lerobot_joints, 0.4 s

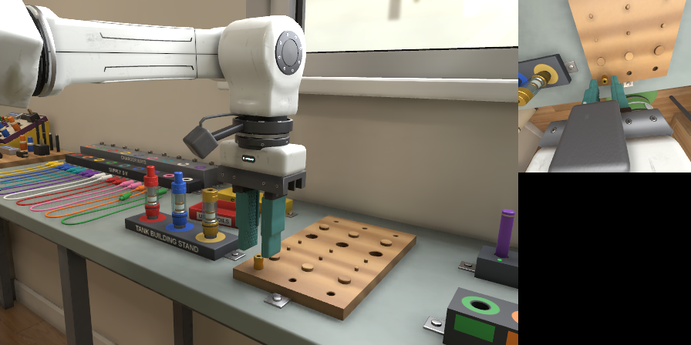R joints -103 46 98 102 -46 -93 -5, 634 221 49, -1 0 -100, 7 -100 -1, 25. Torso joints 505. Base. Camera 277 -80 246, 74 63 -23, 65 -76 2
{"j1.pos": -102.8, "j2.pos": 46.5, "j3.pos": 98.3, "j4.pos": 102.1, "j5.pos": -45.7, "j6.pos": -92.9, "j7.pos": -5.4, "grip.pos": 26, "t1.pos": 504.8, "forward.pos": 0.0, "left.pos": 0.0, "turn_left.pos": 0.0}

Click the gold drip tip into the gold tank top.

{"j1.pos": -103.1, "j2.pos": 45.6, "j3.pos": 99.4, "j4.pos": 100.0, "j5.pos": -44.5, "j6.pos": -90.9, "j7.pos": -4.4, "grip.pos": 26, "t1.pos": 504.8, "forward.pos": 0.1, "left.pos": -0.2, "turn_left.pos": 0.0}
